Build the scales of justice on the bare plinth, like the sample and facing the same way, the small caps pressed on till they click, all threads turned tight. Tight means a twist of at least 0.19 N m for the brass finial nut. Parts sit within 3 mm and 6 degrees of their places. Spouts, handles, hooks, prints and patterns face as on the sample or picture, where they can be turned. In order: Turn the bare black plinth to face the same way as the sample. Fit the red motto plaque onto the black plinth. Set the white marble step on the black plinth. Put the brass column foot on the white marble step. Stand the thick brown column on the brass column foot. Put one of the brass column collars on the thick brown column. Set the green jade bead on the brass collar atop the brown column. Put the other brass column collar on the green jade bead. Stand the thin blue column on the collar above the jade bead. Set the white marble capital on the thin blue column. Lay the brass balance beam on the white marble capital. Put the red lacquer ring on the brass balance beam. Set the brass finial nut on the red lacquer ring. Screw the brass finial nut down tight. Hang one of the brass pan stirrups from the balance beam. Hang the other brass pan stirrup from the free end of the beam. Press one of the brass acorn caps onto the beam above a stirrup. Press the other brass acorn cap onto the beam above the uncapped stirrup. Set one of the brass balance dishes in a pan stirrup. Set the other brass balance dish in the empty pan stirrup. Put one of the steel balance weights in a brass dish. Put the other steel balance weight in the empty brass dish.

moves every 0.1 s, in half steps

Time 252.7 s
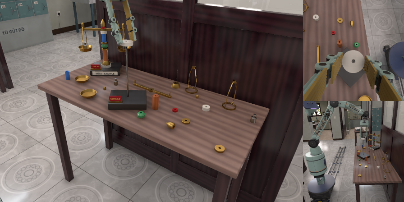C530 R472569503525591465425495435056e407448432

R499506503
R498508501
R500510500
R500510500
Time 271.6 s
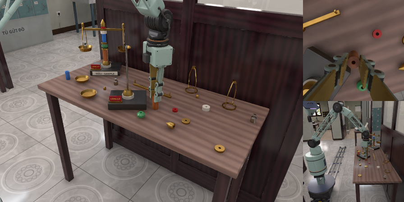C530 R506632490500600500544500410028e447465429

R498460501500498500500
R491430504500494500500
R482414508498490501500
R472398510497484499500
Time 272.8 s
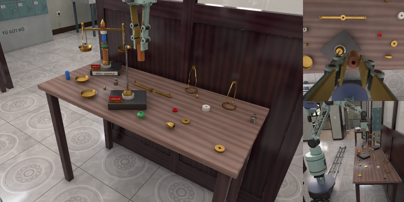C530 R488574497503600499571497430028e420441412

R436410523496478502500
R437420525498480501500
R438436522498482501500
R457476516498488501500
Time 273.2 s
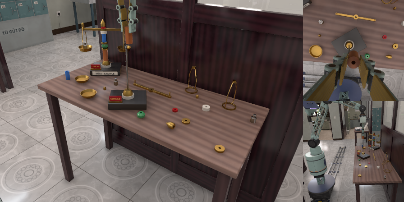C530 R474556502504600498582495443028e410436409

R476512510499492503500
R493522505
R498508501501500502500
hold
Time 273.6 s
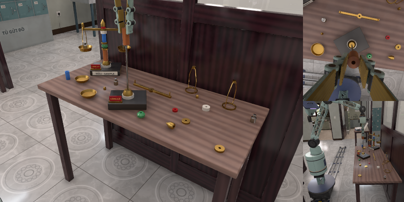C530 R472558503503600497583496444028e409437410

hold
R500502500
R500504500
R500506500
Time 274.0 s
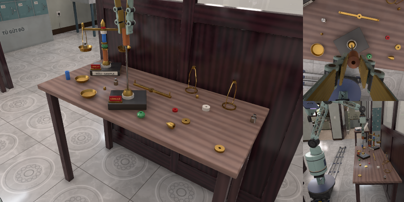C530 R472559503504600497583496444028e409437410

R500508500
R500510500
R498510501
R498510501
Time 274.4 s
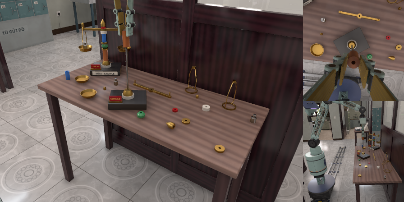C530 R472561503503600497583496444028e409437411

R498510501
R500512500
R502510499502500504500
R506508498505500507500
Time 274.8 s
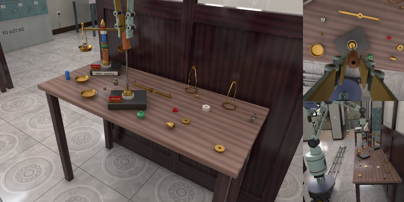C530 R472563503502600498583497444028e410437411

R506506498505500507500
hold
R502500499
hold
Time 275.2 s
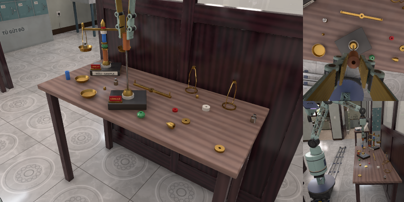C530 R473564502500600500583500444028e411437411

hold
R500514500
R500534500
R500556500
R499570498
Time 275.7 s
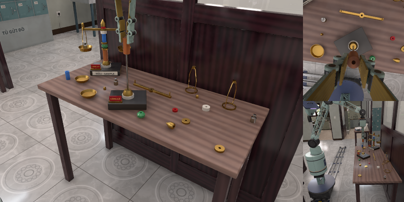C530 R473570502500600500583500444028e413439412

R500582500
R500590500
R500588500
R500588500
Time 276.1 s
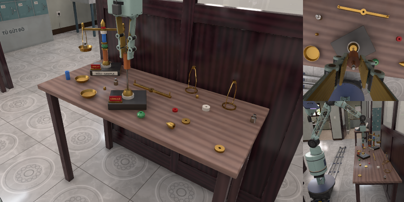C530 R473588502500600500583500444028e417443418

R500588500
R500586500
R500578500
R500564500
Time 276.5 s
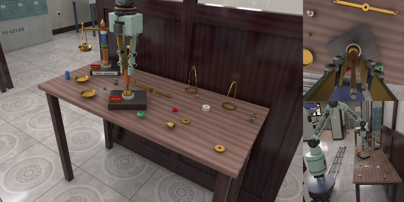C530 R473606502500600499583500444028e421449425

R500546500
R500530500
R500514500
hold
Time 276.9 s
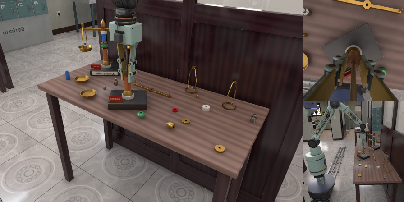C530 R473613502500600500583500444028e423451428

hold
hold
R500500500500500500517
hold
hold
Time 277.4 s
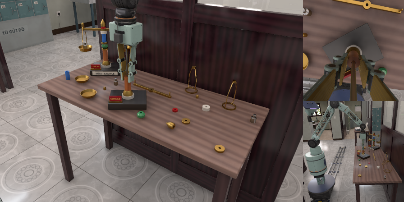C530 R473614502500600500583500444032e423452428

hold
hold
hold
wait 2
R508494514500500500513
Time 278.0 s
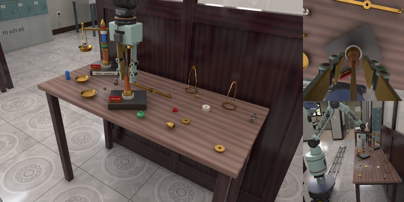C530 R473614502500600500583500444046e423452428

R521488528
R539480546
R556480545
R572498511
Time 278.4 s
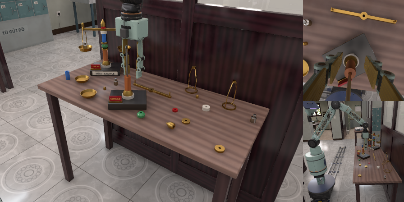C530 R480610510500600499583500444059e427456432

R582520467
R584530438
R583534430502500499500
R580532429
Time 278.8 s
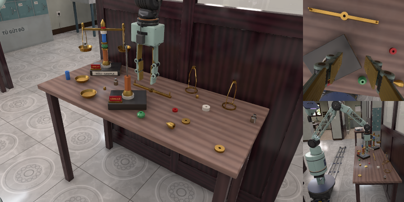C530 R497615500499600500583501444059e438459428

R580534429
R579534429
R579534429
R579534429
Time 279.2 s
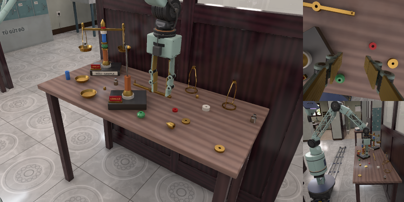C530 R512621487499600500583501444059e449462422

R579532429
R579532429
R579534431
R571534437
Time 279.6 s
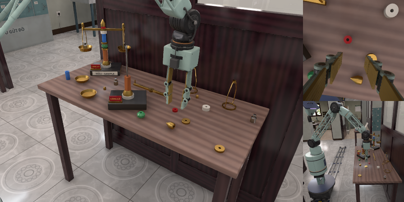C530 R530629471499600500583501444059e461467416

R560534446
R538536466
R518532486
R503520497
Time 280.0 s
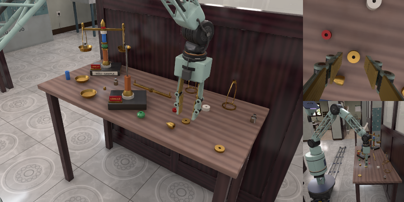C530 R539636463499600500583501444059e468472413

hold
hold
R499500503
hold
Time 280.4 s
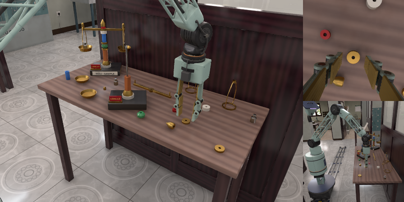C530 R539637463500600500583500444059e468472414

hold
R500512500
R500524500
R500532500
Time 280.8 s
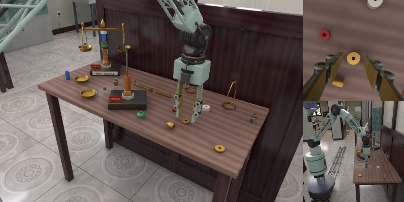C530 R539640463500600500583500444059e469473415

R500526500
hold
R500506500
hold
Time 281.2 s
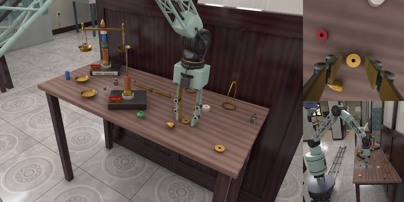C530 R539643463500600500583500444059e470475416

hold
R500500500500500500476
hold
hold
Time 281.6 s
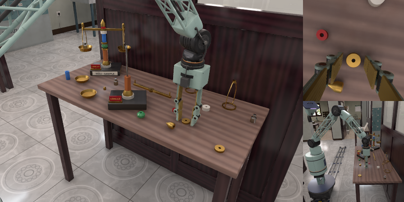C530 R539643463500600500583500444050e470475416

hold
hold
R500500500500500500496
hold
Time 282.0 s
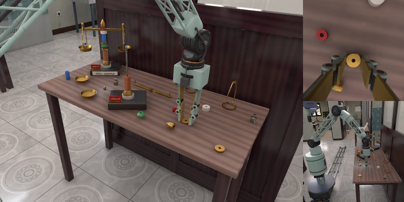C530 R539643463500600500583500444036e470475416

hold
R498480501
R495458504
R481430512
R467416520
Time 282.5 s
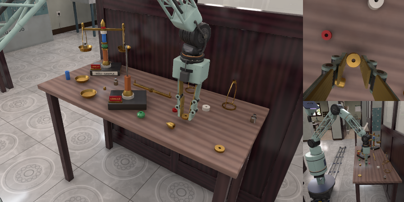C530 R538636464500600500583500444036e466470414

R453406527
R444406533498500501500
R440406537498500501500
R439406535498500501500
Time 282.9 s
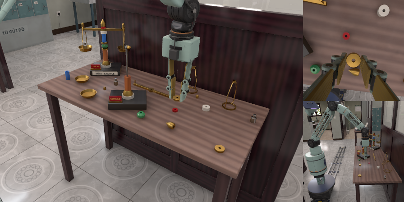C530 R527616470502600500583498444036e452458413

R439406535
R437406536499500503500
R436408538
R433412542498500501500
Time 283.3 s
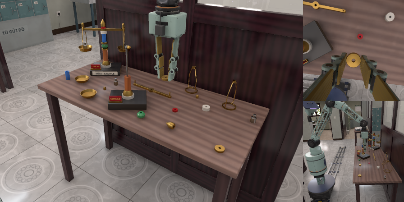C530 R514596478502600499583498444036e438449411

R427418544
R422422546
R418428548
R415436551499500503500
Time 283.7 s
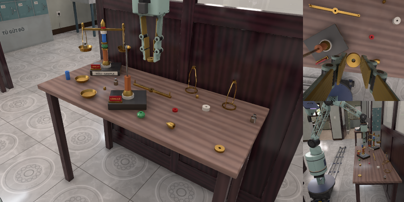C530 R500582486503600498583496444036e425442410

R412440553
R410448554498500501500
R415456550
R424468546
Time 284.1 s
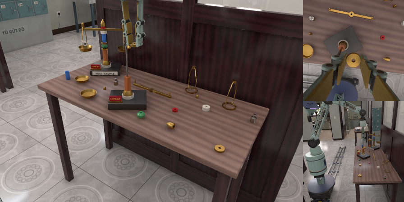C530 R480568498505600497583495444036e414438411

R450496530
R474520515
R493524505
hold
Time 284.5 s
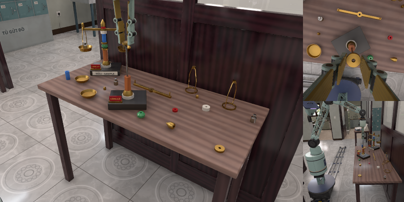C530 R473570502503600497583496444036e411439413

hold
hold
R500502500
R500504500
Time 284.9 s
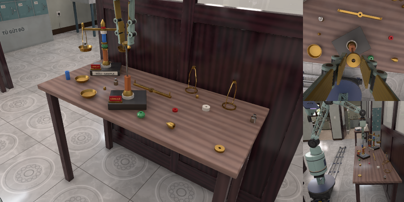C530 R473570502503600498583496444036e411439413

R500508500
R500510500498500501500
R498512501
R498512501
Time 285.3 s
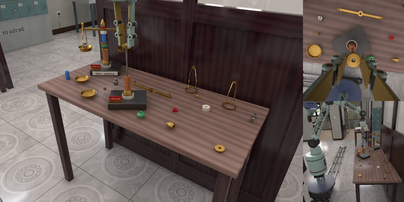C530 R472572503503600497583496444036e412439414

R498510501
R500510500
R502510499503500503500
R504510498505500507500
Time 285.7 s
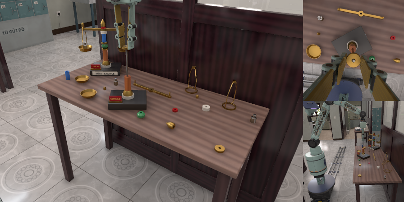C530 R473575502502600498583497444036e413440415

hold
R502502499502500504500
R500500500
hold
R500502500
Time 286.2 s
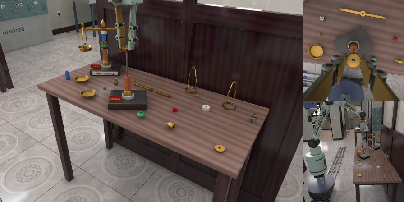C530 R473575502499600499583500444036e414440414

R500514500
R500532500
R500554500
R500572500
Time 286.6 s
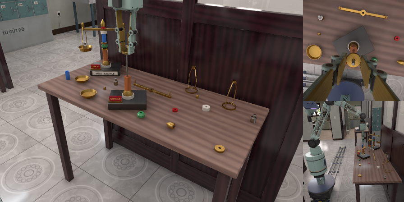C530 R473581502499600499583500444036e415442416

R500586500
R500588500
R500580500
R500568500
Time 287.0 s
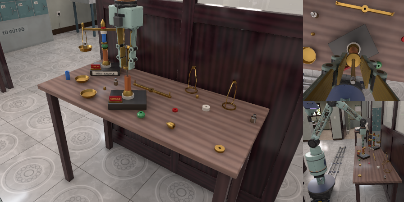C530 R473599502499600499583500444037e420447423

R499550498
R500534500
R500516500
hold
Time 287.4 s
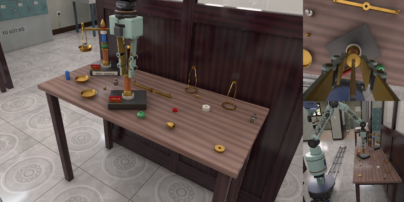C530 R473607502499600499583500444036e422450426

hold
hold
R500500500500500500517
hold
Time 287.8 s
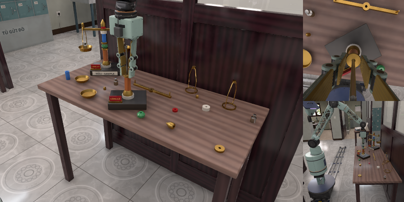C530 R473607502499600499583500444037e422449426

hold
hold
hold
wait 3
R490496487500500500503
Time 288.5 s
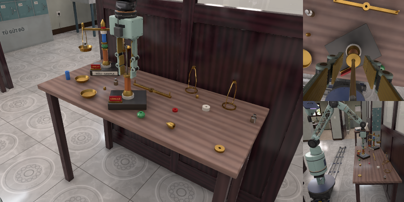C530 R473607502499600499583500444054e422449426

R481490471
R471480452
R471482438
R496510430
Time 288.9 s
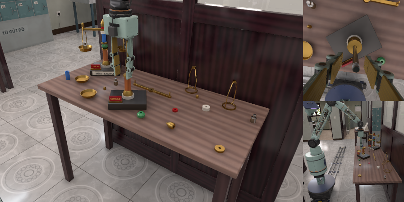C530 R468605493500600500583500444057e417444419

R530542433
R555564441
R562566447498500501500
R565568453
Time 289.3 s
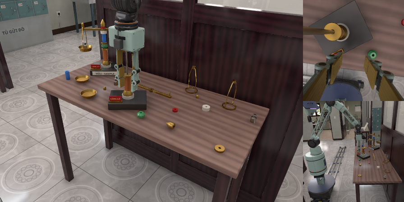C530 R477615481499600500583501444057e426446417

R564570455
R554566459
R545560468
R526548480
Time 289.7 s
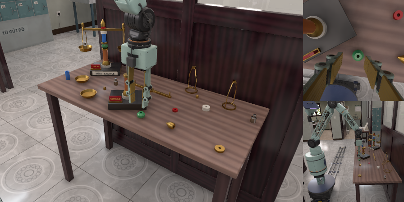C530 R487628473498600500583501444057e438453418

R514536492500500496500
R503520497
hold
hold
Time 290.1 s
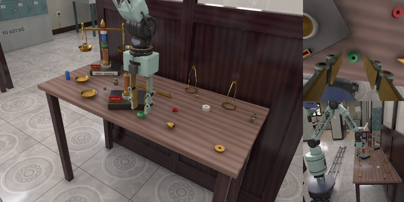C530 R490634471500600500583500444057e440455420

R501500502
hold
hold
R501516502
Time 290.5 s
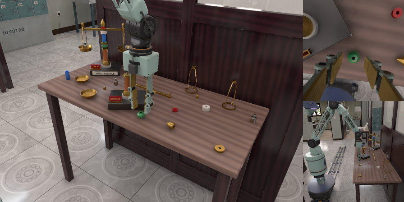C530 R490634471500600500583500444057e440455420

R501534502
R501544502
R499538498
R500522500
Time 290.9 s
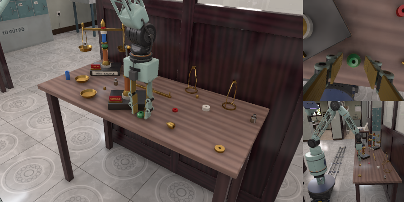C530 R490642471500600500583500444057e444459424

hold
hold
R500500500500500500476
hold
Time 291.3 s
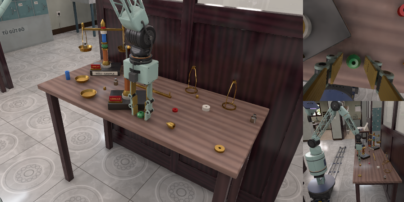C530 R490643471500600500583500444056e444460424

hold
hold
R499500498500500500496
hold
